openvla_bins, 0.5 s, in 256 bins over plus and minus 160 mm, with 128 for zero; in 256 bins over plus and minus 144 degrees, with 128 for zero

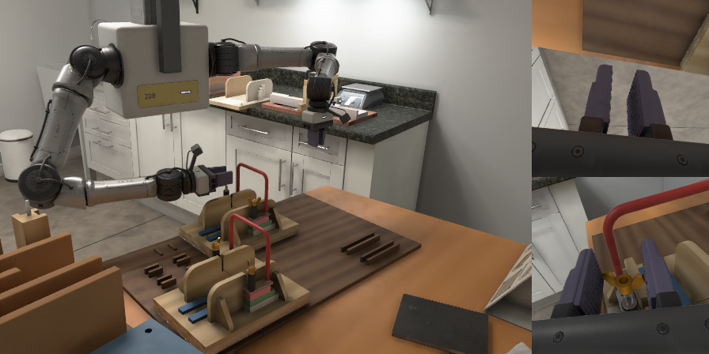R -121 -5 1426, 88 -16 45, 47 33 -82, 37. L 164 -116 1560, -2 93 36, -75 23 -63, 18. Base. Camera 698, 3 -93 -36

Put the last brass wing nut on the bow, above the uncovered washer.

127 137 131 127 128 129 89 128 128 128 128 128 128 48 128 128 128
